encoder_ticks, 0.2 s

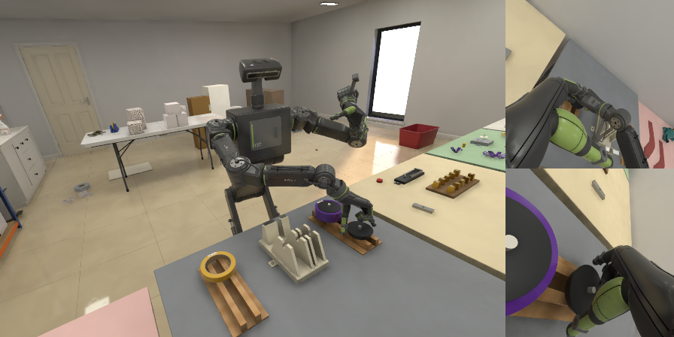R joints 74 5 -75 58 75 -51 -40, 618 90 51, 36 -4 -93, 13 99 0, 72, tips 15 -12 123, 15 106 124, 6 43 75, -10 40 66, -22 39 59. L joints 47 54 -1 135 76 -87 123, 420 187 348, 34 -90 -28, -81 -43 39, 96, tips 15 12 123, 21 -106 124, 4 -106 125, -13 -107 122, -28 -104 102. Torso joints 403. Base. Camera 1112 -463 580, -86 33 -39, 38 92 -7
2895,2100,1192,2711,2899,1468,1588,72,15,-12,123,15,106,124,6,43,75,-10,40,66,-22,39,59,2579,2666,2035,3589,2914,1054,3448,96,15,12,123,21,-106,124,4,-106,125,-13,-107,122,-28,-104,102,403,0,0,2048

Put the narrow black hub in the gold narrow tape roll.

2895,2101,1192,2713,2898,1469,1589,61,15,-4,124,15,92,126,6,43,75,-10,40,67,-22,39,59,2579,2666,2035,3589,2914,1054,3448,96,15,12,123,21,-106,124,4,-106,125,-13,-107,122,-28,-104,102,403,0,0,2048
